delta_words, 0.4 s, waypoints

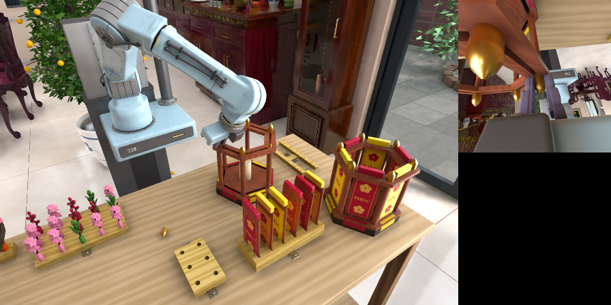R -39 419 669, -32 86 39, -77 0 -64, 15. Camera 615, -2 57 82, 100 4 0

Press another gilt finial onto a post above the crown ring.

R down 1 away 1 tipright 1 open 10
